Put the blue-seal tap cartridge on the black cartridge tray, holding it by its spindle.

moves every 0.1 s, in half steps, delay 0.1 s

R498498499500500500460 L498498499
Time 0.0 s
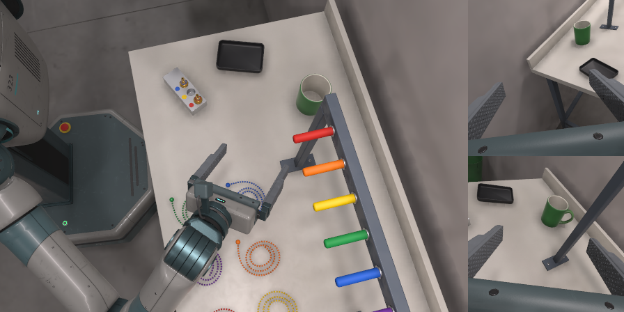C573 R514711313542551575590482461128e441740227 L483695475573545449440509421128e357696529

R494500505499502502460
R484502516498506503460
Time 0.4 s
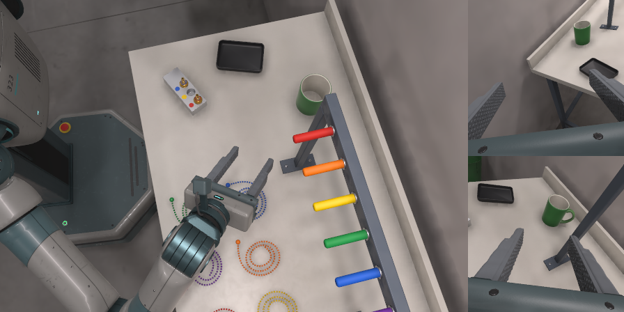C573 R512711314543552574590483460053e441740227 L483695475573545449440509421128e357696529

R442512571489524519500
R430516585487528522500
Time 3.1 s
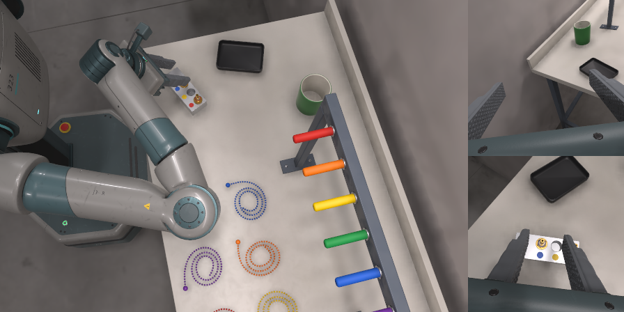C573 R468740378544582536563500423050e482701283 L483695475573545449440509421128e357696529

hold
R499506502500500500476
R501514506
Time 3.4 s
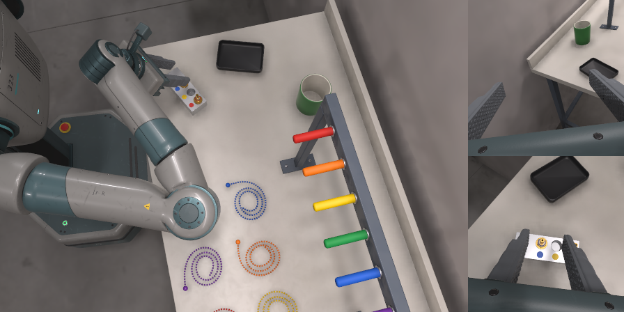C573 R468740378544582536563500423050e482701283 L483695475573545449440509421128e357696529

R503530510
R506540512
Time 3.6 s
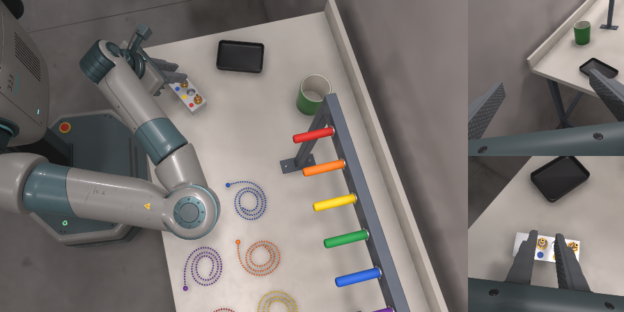C573 R469741378544582536563500423026e482702283 L483695475573545449440509421128e357696529

R507544510
R509544509
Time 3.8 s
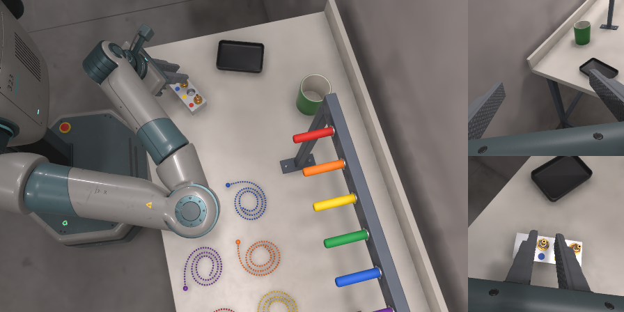C573 R469744379544582536563500423026e482704284 L483695475573545449440509421128e357696529

R507536505
R505526503
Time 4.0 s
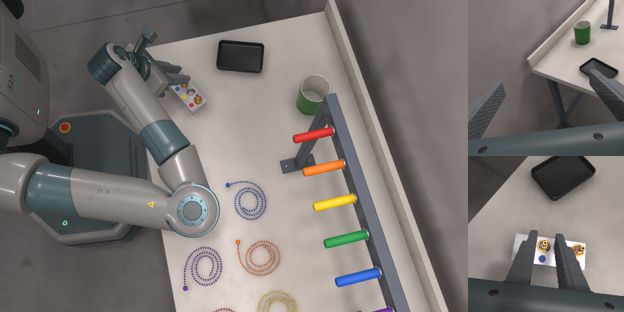C573 R470748380544582536563500423026e482708284 L483696475573545449440509421128e357696529

R502514501
hold
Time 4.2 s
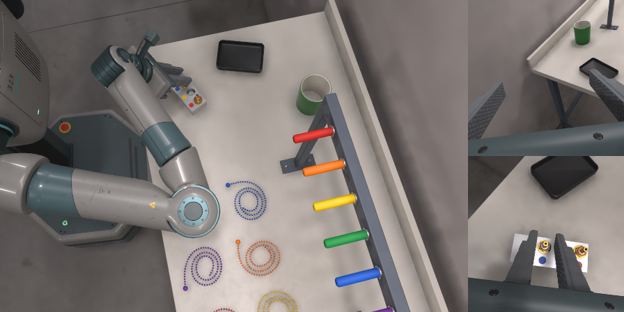C573 R471750381544582536563500423026e482710284 L483695475573545449440509421128e357696529

hold
hold
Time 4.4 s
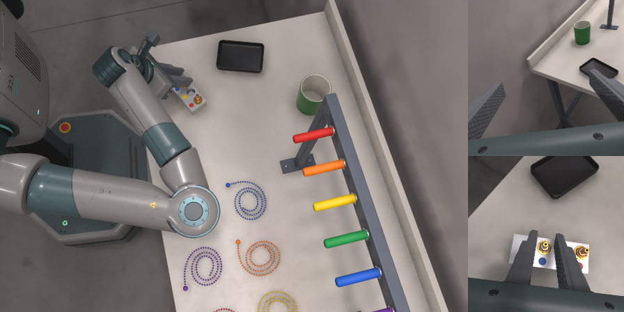C573 R471751381544582536563500423026e482711284 L483695475573545449440509421128e357696529

R500498497501500498474
hold
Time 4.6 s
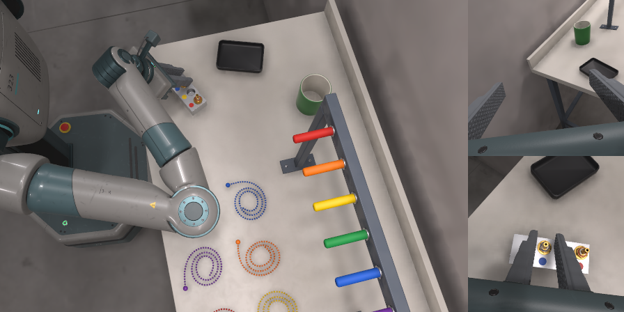C573 R471751381544582536563500423026e482711284 L483695475573545449440509421128e357696529

hold
R497498498500500500500
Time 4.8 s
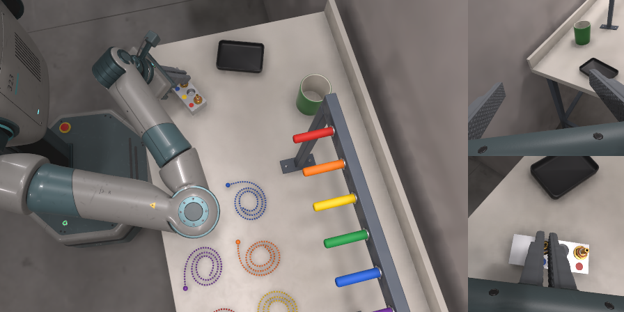C573 R471751381544582536563500423006e482711284 L483695475573545449440509421128e357696529

R497496498
R498484499e502484501
R500468500e503468502
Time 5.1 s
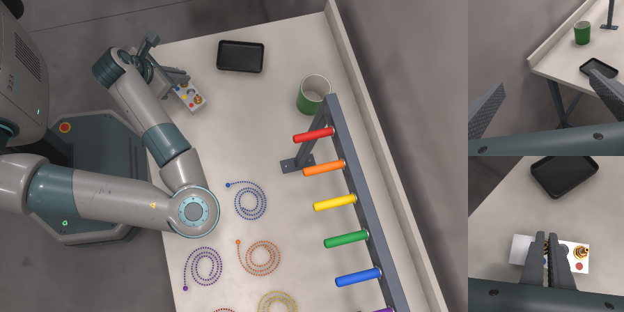C573 R471751381544582536563500423006e482711284 L483695475573545449440509421128e357696529

R509446504
R524430512
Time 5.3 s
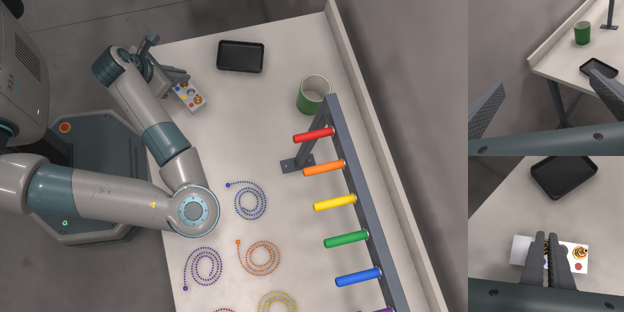C573 R471749381544582536563500423006e482709284 L483695475573545449440509421128e357696529

R552432530500502500500
R582446546
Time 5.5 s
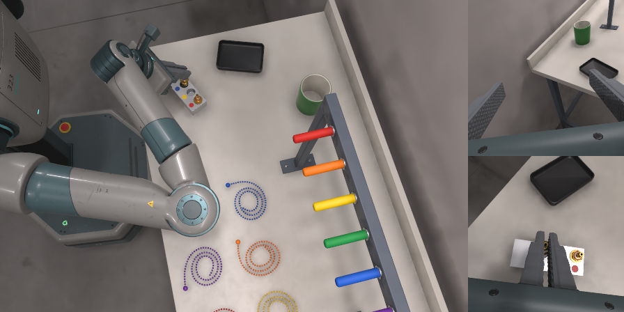C573 R472744382544582536563500423006e482705285 L483696475573545449440509421128e357696529

R605468560500504500500
R618484565
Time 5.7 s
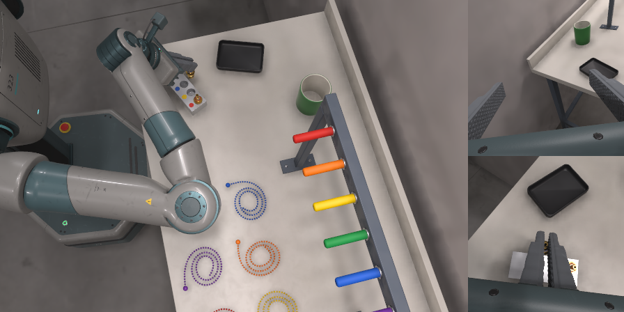C573 R478739385544583535563500422006e483701286 L483695475573545449440509421128e357696529

R622502567504504498500e504508532
R618516565502504497500
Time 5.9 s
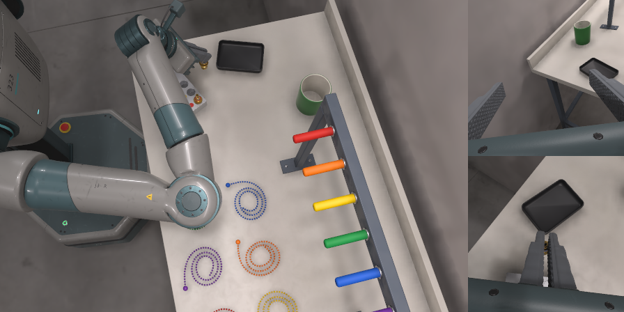C573 R488738391544583535562500422006e483701289 L483696475573545449440509421128e357696529

R603532556
R582544544
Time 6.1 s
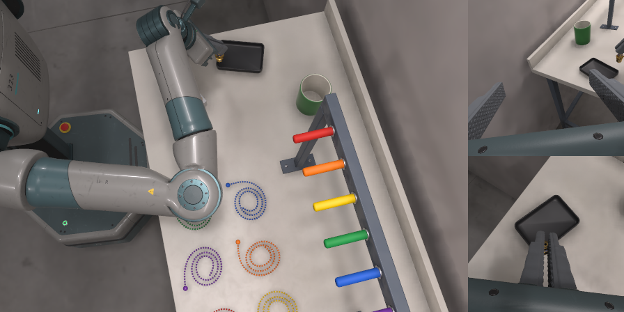C573 R498739397544583535561500421006e483701292 L483695475573545449440509421128e357696529

R554546528501502498500
R531542515
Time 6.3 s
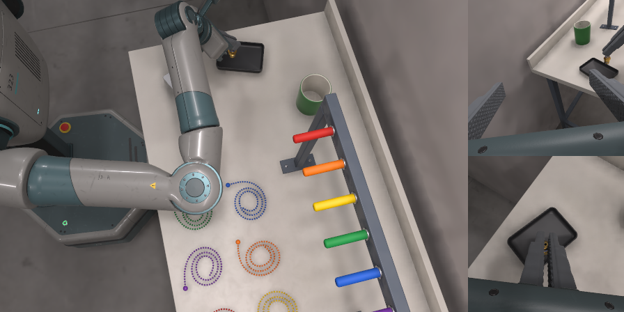C573 R505742401545583534561500421006e484703295 L483696475573545449440509421128e357696529

R511528505
R502514501501500498500
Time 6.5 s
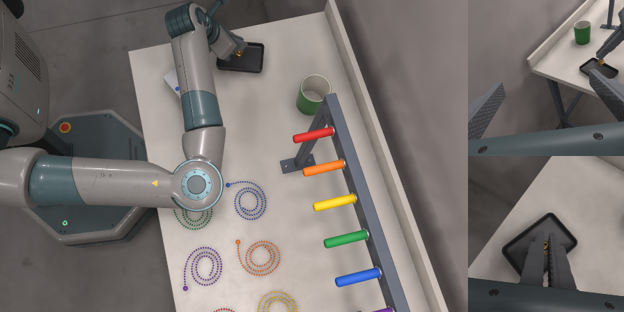C573 R509747403545582534560500420006e484707296 L483696475573545449440509421128e357696529

hold
R498500499
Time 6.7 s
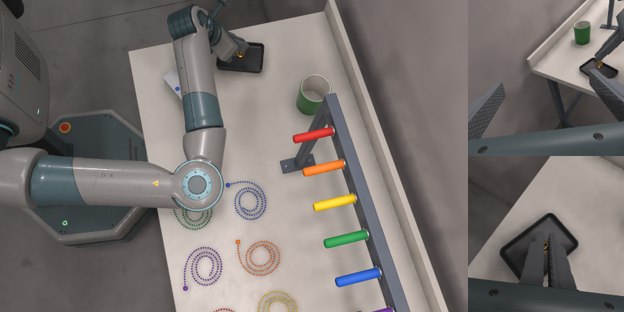C573 R509748403546582534560500420006e484707296 L483695475573545449440509421128e357696529

hold
hold
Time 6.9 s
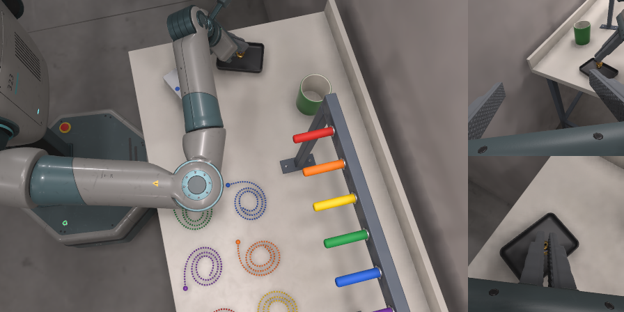C573 R509748403546582534560500420006e484707296 L483695475573545449440509421128e357696529

R498500496
R498504496
R500508497
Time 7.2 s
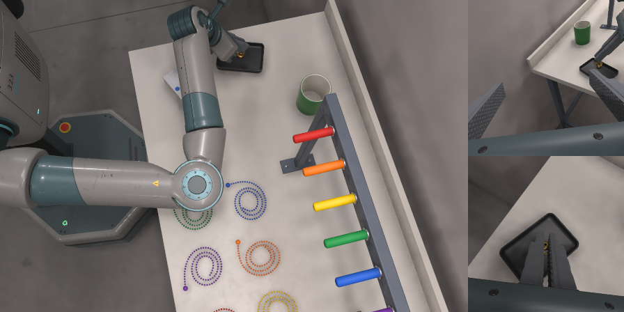C573 R509748403546582534560500420006e484708296 L483695475573545449440509421128e357696529

R498512499
R498512499
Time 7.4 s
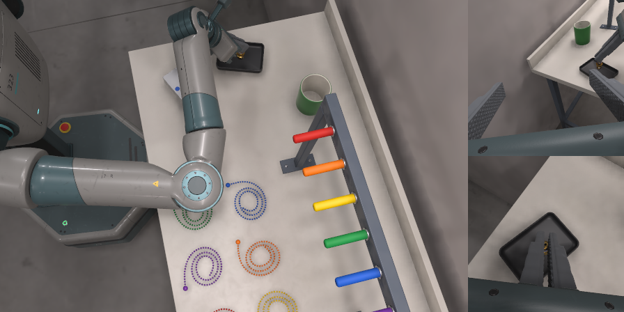C573 R509749403546582534560500420006e483708296 L483695475573545449440509421128e357696529

R498512499
R498512499
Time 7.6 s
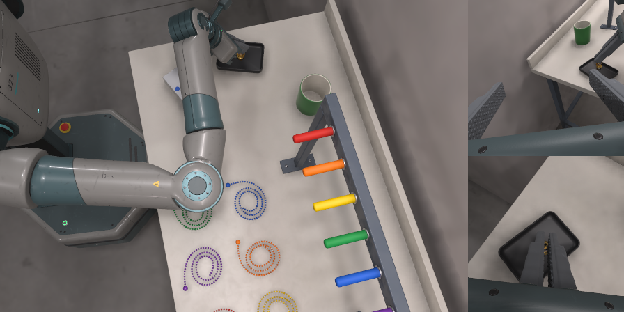C573 R510750403546582534560500420006e483709296 L483695475573545449440509421128e357696529

R497512498
R497510498
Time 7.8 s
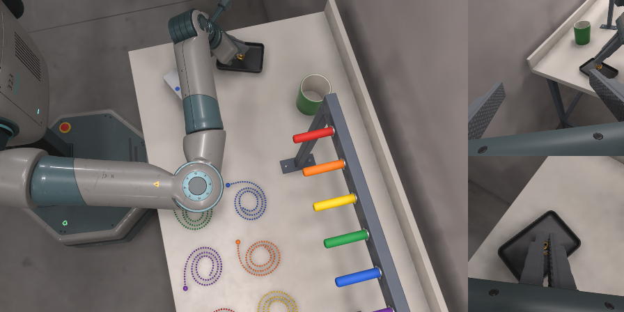C573 R510751403546582534560500420006e483710296 L483695475573545449440509421128e357696529

hold
hold
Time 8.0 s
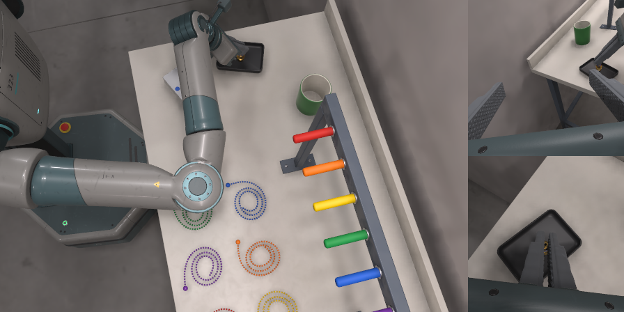C573 R509752403546582534560500420006e483710296 L483695475573545449440509421128e357696529

R498498499
hold
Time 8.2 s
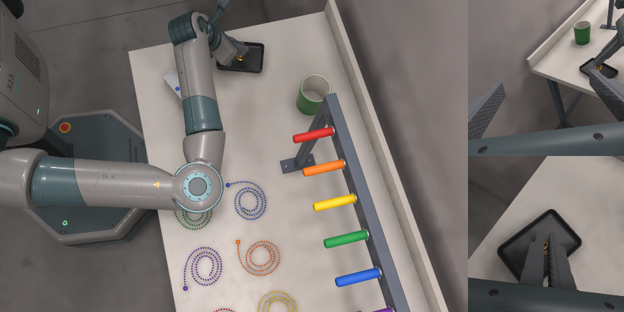C573 R509752403546582534560500420006e483711296 L483695475573545449440509421128e357696529

hold
hold
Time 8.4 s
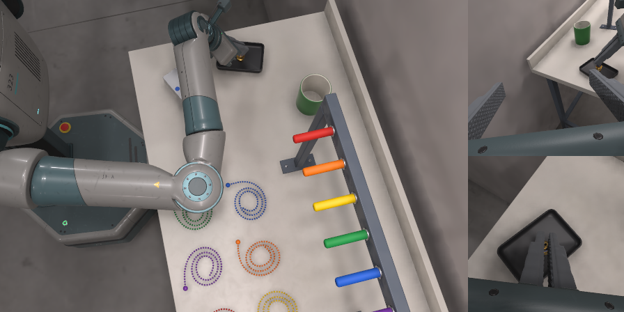C573 R509752403546582534560500420006e483710296 L483696475573545449440509421128e357696529

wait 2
R500498497500500500540
R500498497500500500540
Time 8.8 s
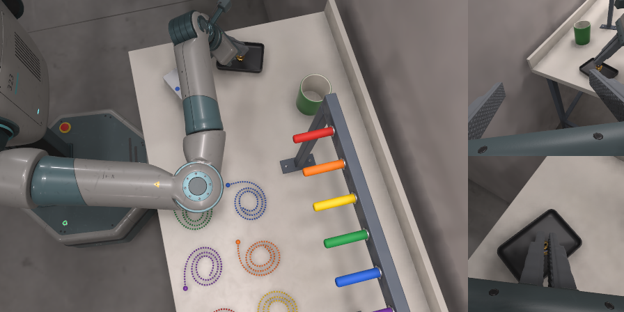C573 R509752403546582534560500420006e483710296 L483696475573545449440509421128e357696529

R498498496500500500540
R497498498500500500511
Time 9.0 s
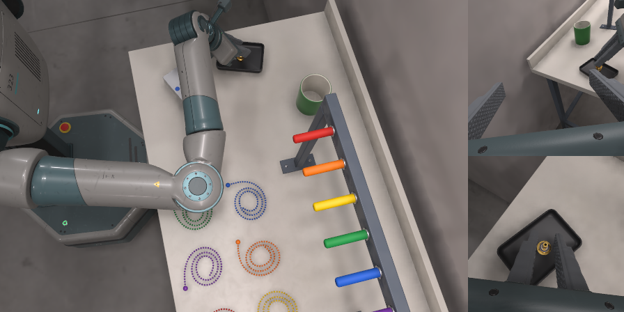C573 R510752403546582534560500420039e483710296 L483695475573545449440509421128e357696529

hold
hold
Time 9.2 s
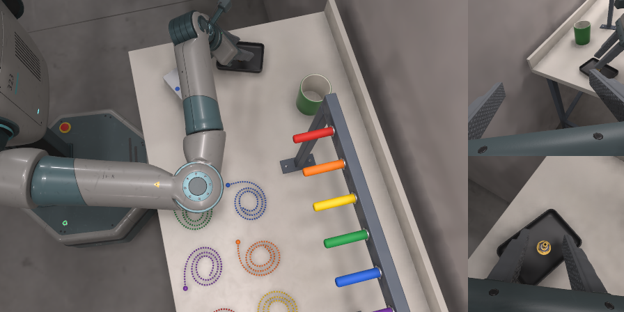C573 R509752403546582534560500420050e483710296 L483695475573545449440509421128e357696529

R498490496
R493478493
R485456487
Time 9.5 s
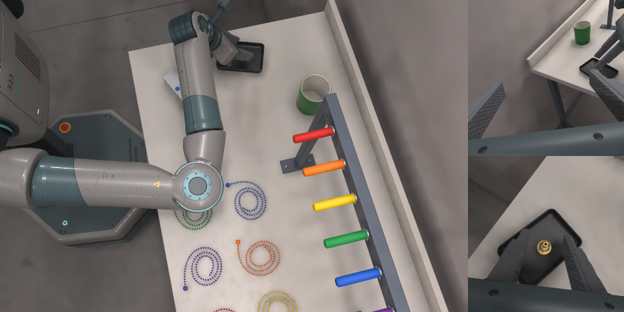C573 R509752403545582534560500420050e483710296 L483695475573545449440509421128e357696529

R475432480
R467416474
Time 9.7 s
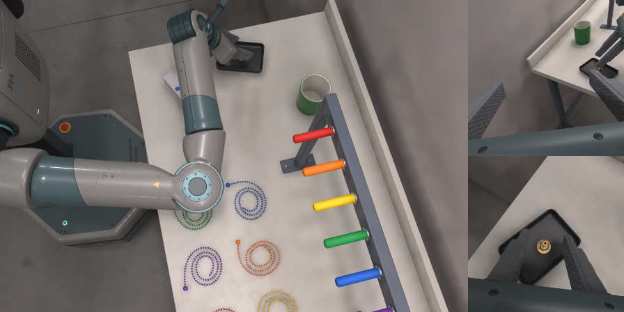C573 R508750402545582534560500420050e483709296 L483696475573545449440509421128e357696529

R460410469
R462420471
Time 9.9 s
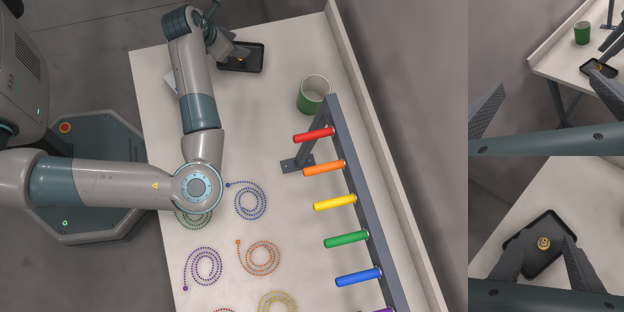C573 R506743401546582534560500420050e484705295 L483695475573545449440509421128e357696529

R469436475
R478458482
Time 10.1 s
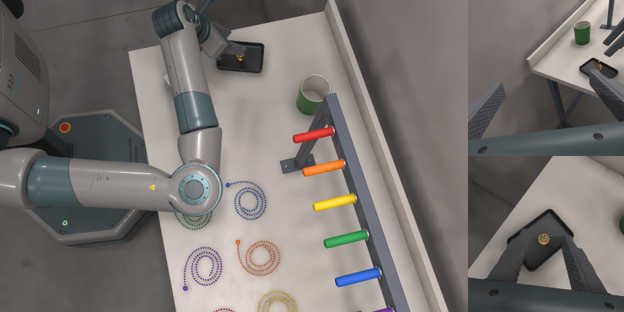C573 R503736398546582534560500420050e484701293 L483695475573545449440509421128e357696529

hold
hold
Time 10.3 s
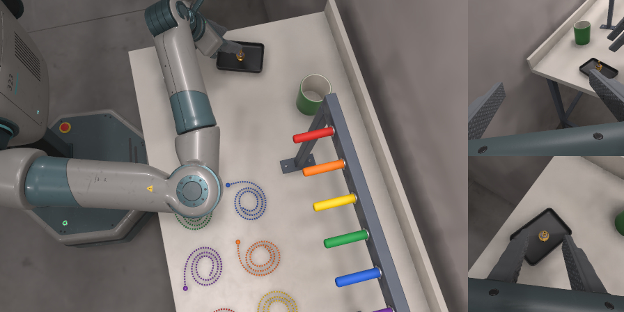C573 R501732397546582534560500420050e483698292 L483695475573545449440509421128e357696529

R497496498
hold
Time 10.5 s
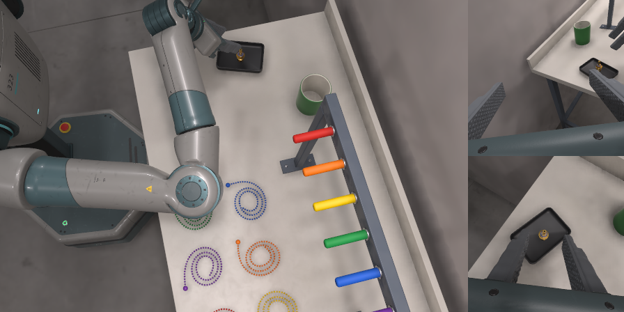C573 R501731396546582534560500420050e483697292 L483695475573545449440509421128e357696529

hold
hold
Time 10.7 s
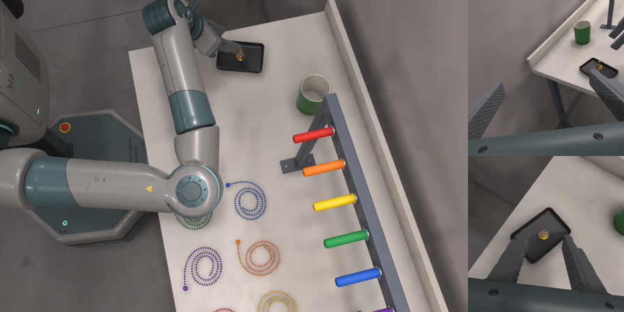C573 R500731396546582534560500420050e483697292 L483696475573545449440509421128e357696529

hold
hold
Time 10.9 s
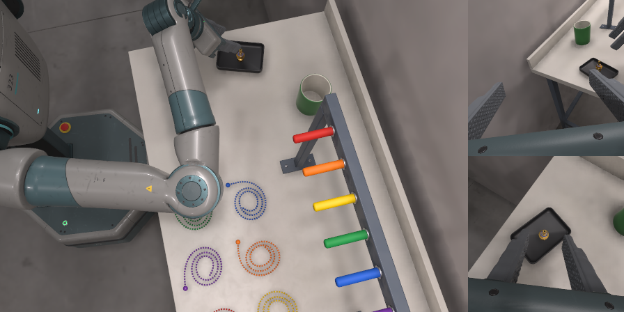C573 R500731396546582534560500420050e483697292 L483695475573545449440509421128e357696529

hold
hold
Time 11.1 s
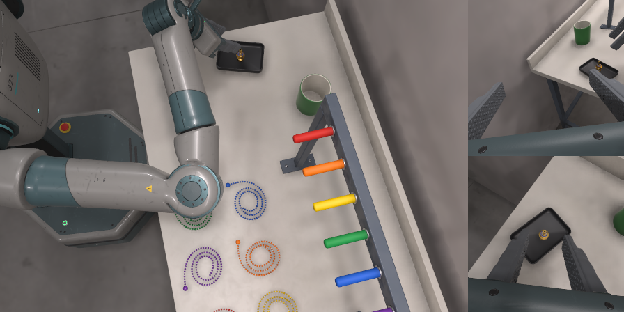C573 R500731396545582534560500420050e483697292 L483695475573545449440509421128e357696529

hold
hold
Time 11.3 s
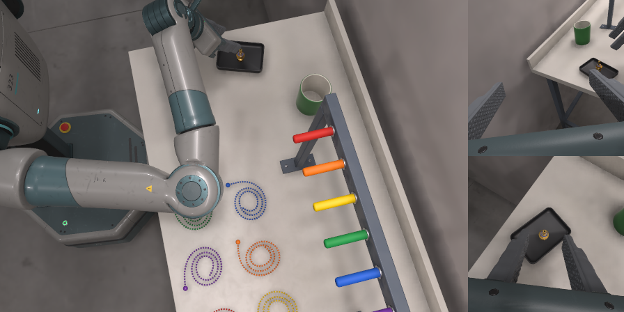C573 R500731396545582534560500420050e483697292 L483695475573545449440509421128e357696529

done
